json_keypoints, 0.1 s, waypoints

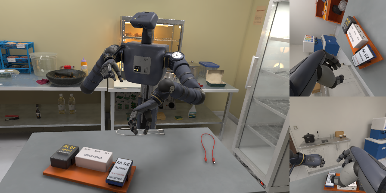R 552 25 389, 33 67 -66, 94 -15 32, 27, tips 15 18 124, 15 76 125, 6 43 74, -10 40 66, -21 39 60. L 709 208 229, 54 20 -82, -35 94 0, 23, tips 15 -28 124, 21 -66 125, 4 -66 125, -12 -66 122, -28 -68 109. Base. Camera 1413 431 666, -89 -27 -35, -31 95 6
{"right": {"points": [512.3, -55.7, 468.5, 530.1, 28.0, 381.2, 574.2, 21.1, 396.3], "thumb": [15.3, 17.5, 124.3], "index": [15.1, 75.8, 125.4], "middle": [6.3, 43.5, 74.3], "ring": [-9.7, 40.2, 66.3], "little": [-21.4, 39.4, 59.7]}, "left": {"points": [645.1, 184.1, 327.6, 701.9, 228.3, 229.2, 717.0, 188.1, 229.2], "thumb": [15.2, -27.9, 124.0], "index": [21.0, -66.0, 125.1], "middle": [4.1, -65.6, 125.4], "ring": [-12.4, -66.1, 121.7], "little": [-27.6, -68.2, 109.4]}, "base": [0.0, 0.0, 0.000]}

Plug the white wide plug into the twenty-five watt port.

{"right": {"points": [491.3, -0.9, 416.2, 484.1, 76.3, 321.7, 529.8, 79.5, 332.5], "thumb": [15.3, 17.6, 124.3], "index": [15.5, 75.5, 125.6], "middle": [7.0, 43.5, 74.3], "ring": [-9.8, 40.3, 65.5], "little": [-20.8, 39.3, 59.7]}, "left": {"points": [644.7, 183.9, 325.8, 701.2, 227.1, 226.8, 716.4, 186.9, 227.3], "thumb": [15.1, -27.8, 123.9], "index": [20.9, -66.2, 125.2], "middle": [4.1, -65.5, 125.5], "ring": [-12.5, -65.8, 121.7], "little": [-27.6, -68.0, 109.4]}, "base": [0.8, 0.0, -0.001]}
